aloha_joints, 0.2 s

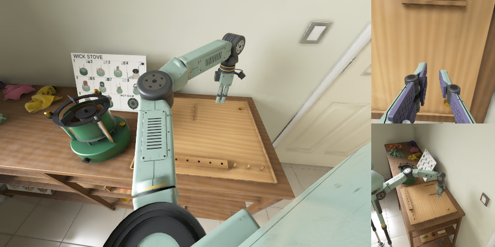R joints 14 107 88 66 75 99 41, 639 -460 112, -1 1 -100, 85 -53 -2, 21. Torso joints 605. Base. Head -28 46. Camera 227 -38 506, 61 -33 -72, -47 -88 0
[0.242, 1.860, 1.543, 1.146, 1.306, 1.724, 0.713, 0.18, 0.605, 0.000, 0.000, 0.000, -0.488, 0.804]

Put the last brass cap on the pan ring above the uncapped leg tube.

[0.407, 1.827, 1.586, 0.983, 1.342, 1.703, 0.724, 0.23, 0.605, 0.000, 0.000, 0.000, -0.488, 0.803]
